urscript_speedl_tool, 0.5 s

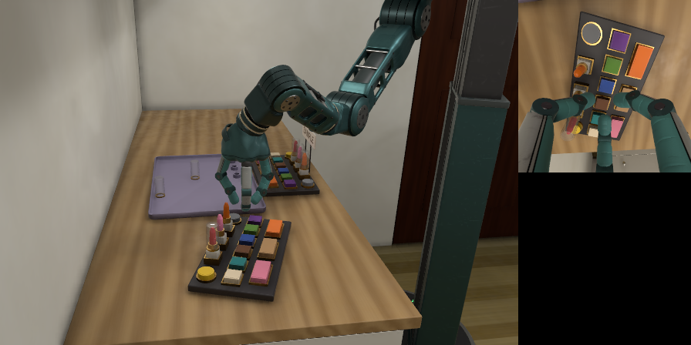R -21 397 837, 0 100 0, 90 0 -44, 27, tips 0 -23 152, 19 11 151, -18 11 151. Base. Camera 510, 1 37 93, 100 -2 0

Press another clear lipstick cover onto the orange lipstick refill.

speedl(in_tool([0.104, -0.256, 0.000, 0.00, 0.01, -0.35]), a=5)
rq_move(200)
set_thumb([0.000, 0.000, 0.000])
set_index([0.000, 0.000, 0.000])
set_middle([0.000, -0.001, 0.002])
set_base([0.000, 0.000, 0.000])
